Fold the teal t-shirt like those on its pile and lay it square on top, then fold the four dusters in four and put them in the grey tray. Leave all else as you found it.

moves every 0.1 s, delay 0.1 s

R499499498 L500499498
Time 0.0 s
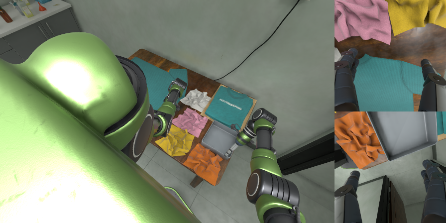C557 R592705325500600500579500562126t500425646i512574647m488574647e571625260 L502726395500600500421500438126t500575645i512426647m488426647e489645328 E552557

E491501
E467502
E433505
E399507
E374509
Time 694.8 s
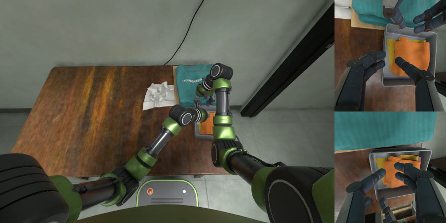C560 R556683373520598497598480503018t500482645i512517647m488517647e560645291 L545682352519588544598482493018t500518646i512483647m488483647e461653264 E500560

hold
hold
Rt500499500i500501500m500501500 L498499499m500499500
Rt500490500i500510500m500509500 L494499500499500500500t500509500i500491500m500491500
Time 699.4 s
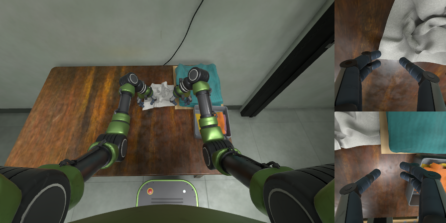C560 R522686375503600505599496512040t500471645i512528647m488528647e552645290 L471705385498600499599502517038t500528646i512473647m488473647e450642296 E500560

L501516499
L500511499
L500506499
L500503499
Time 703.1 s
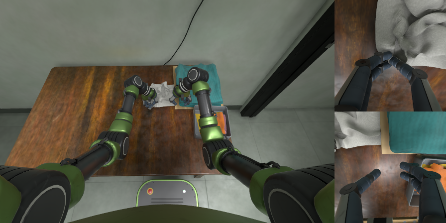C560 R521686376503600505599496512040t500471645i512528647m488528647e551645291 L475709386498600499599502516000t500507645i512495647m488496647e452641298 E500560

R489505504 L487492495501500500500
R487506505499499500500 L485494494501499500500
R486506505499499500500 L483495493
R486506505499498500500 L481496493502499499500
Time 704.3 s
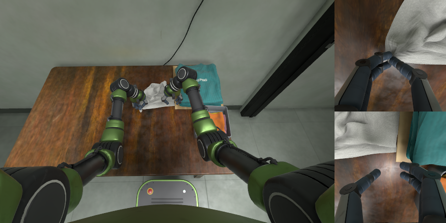C560 R509692381503600503599497516040t500471645i512528647m488528647e546640299 L459706380499600503598500519000t500507645i512495647m488496647e446646288 E500560

R487506505500498501500 L481499493
R487505505 L482500493
R489505505500499501500 L484500493500499500500
R491504504 L486500494
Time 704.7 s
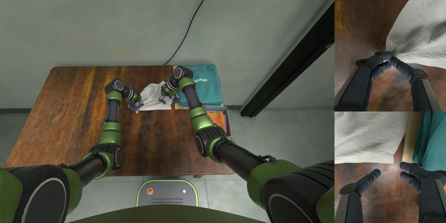C560 R505694383502600503598497518040t500471645i512528647m488528647e544638301 L454706379499600504598500520000t500507645i512495647m488496647e445647287 E500560

R493503503 L488500495
R494502502500499500500 L491499497
hold
hold
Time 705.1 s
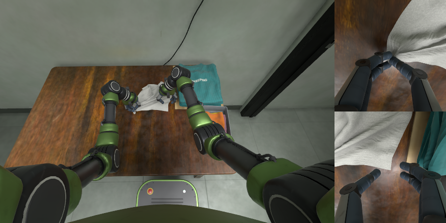C560 R502696385502600503598498519040t500471645i512528647m488528647e543637303 L449706377499600504598500521000t500507645i512495647m488496647e443648285 E500560

L500499499
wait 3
R501499499
R502499499
hold
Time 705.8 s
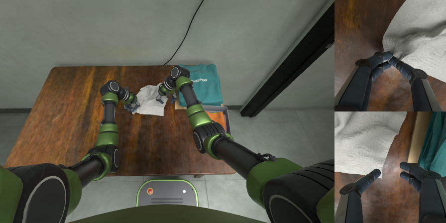C560 R502696385502600503598498520040t500471645i512528647m488528647e543636303 L449706377499600504598500521000t500507645i512495647m488496647e443648285 E500560

hold
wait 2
R498499497500502500500
R495500494499503500500 L500499499501500499500
R491500491499506500500
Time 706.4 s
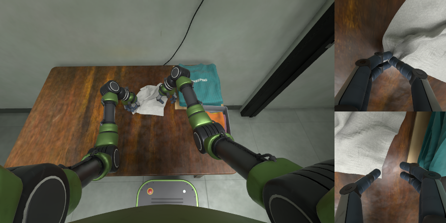C560 R502696385502600502598498519040t500471645i512528647m488528647e543636303 L449706377499600504598500521000t500507645i512495647m488496647e443648285 E500560

R488501489499507500500 L500499499501500498500
R487501488499508500500 L500499499501500497500
R486501488499509500500 L500499499501500497500
R485502488499509500500 L500499499501500497500
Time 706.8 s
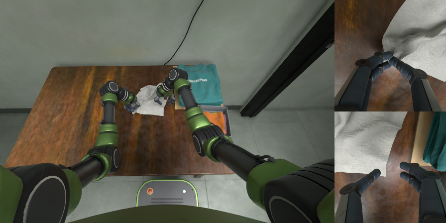C560 R499696382502600501599498513040t500471645i512528647m488528647e542638301 L449706377501600505598498521000t500507645i512495647m488496647e443648285 E500560

R485503488500509500500 L500499499501500497500
R486504488500508500500 L500499499500500497500
R486505489500508500500 L500500499500500497500
R487506490500507500500 L500499499501500497500
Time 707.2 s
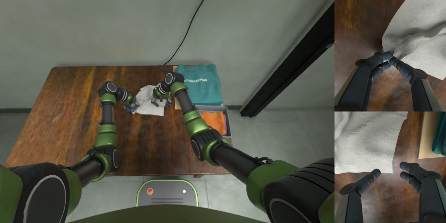C560 R494697378502600500600498502040t500471645i512528647m488528647e540640297 L449706377505600505598494521000t500507645i512495647m488496647e442648285 E500560

R487508490500507500500 L500499499501500497500
R488510491500506501500 L500499499501500497500
R489512492500506501500 L501499499501500497500
R492511493500505500500
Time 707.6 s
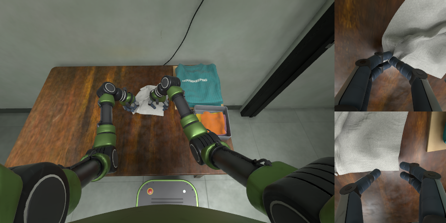C560 R489700375502600500600498494040t500471645i512528647m488528647e539641294 L449706377508599506597491521000t500507645i512495647m488496647e442648285 E500560

R494509495 L501499499500500498500
R496505496500502500500
L500499499500500499500
R500501498
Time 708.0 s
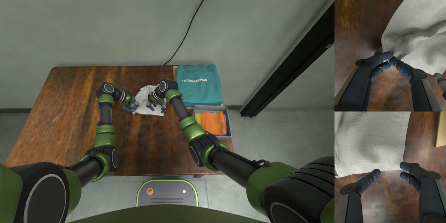C560 R487703374502600499600498491040t500471645i512528647m488528647e539642294 L449706377510599506597488521000t500507645i512495647m488496647e442648285 E500560

hold
hold
hold
R501503500
R501507500501501500500
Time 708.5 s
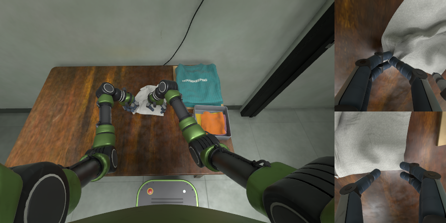C560 R487703374502600499600498490040t500471645i512528647m488528647e539642293 L449706377511599506597488521000t500507645i512495647m488496647e441648285 E500560

R501511501
R501514500
R501514500500501500500
R501513500
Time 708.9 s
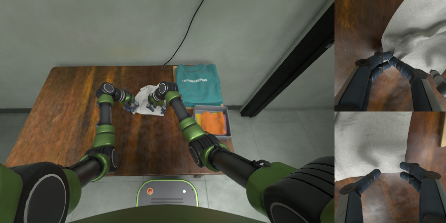C560 R487707374502600500599498490040t500471645i512528647m488528647e539642294 L449706377511599506597488521000t500507645i512495647m488496647e441648285 E500560

R501508500500501500500
hold
hold
R501501499
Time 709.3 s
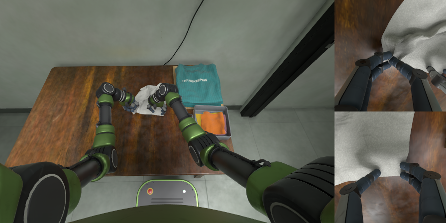C560 R487710374502600500599498489040t500471645i512528647m488528647e539641294 L449706377511599506597488521000t500507645i512495647m488496647e441648285 E500560

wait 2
R499501500t500504501i500495500m500495500
R498501500
R497501500i500495500m500495500
R497502499t500505500i500495500m500495500
